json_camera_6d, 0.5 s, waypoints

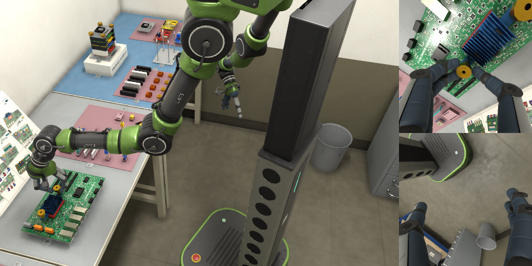R 165 -108 1839, 9 89 45, -43 -37 82, 126, tips 0 -75 146, 12 74 147, -12 74 147. L -507 194 1303, 12 67 74, -93 33 -14, 20, tips 0 19 145, 12 -18 147, -12 -18 146. Base. Camera 2000, 2 -72 -70
{"right": {"position": [0.165, -0.108, 1.839], "rotation": [-0.897, 0.268, -0.351, -0.432, -0.374, 0.821], "gripper": 0.126, "thumb": [0.000, -0.075, 0.146], "index": [0.012, 0.074, 0.147], "middle": [-0.012, 0.074, 0.147]}, "left": {"position": [-0.507, 0.194, 1.303], "rotation": [0.334, 0.670, -0.663, -0.935, 0.326, -0.141], "gripper": 0.020, "thumb": [0.000, 0.019, 0.145], "index": [0.012, -0.018, 0.147], "middle": [-0.012, -0.018, 0.146]}, "base": [0.000, 0.000, 0.000]}

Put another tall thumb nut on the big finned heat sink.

{"right": {"position": [0.165, -0.108, 1.839], "rotation": [-0.897, 0.268, -0.351, -0.433, -0.374, 0.820], "gripper": 0.126, "thumb": [0.000, -0.075, 0.146], "index": [0.012, 0.074, 0.147], "middle": [-0.012, 0.074, 0.147]}, "left": {"position": [-0.505, 0.194, 1.302], "rotation": [0.983, 0.148, -0.105, -0.182, 0.790, -0.586], "gripper": 0.031, "thumb": [0.000, 0.024, 0.145], "index": [0.012, -0.024, 0.146], "middle": [-0.012, -0.023, 0.146]}, "base": [0.000, 0.000, 0.000]}
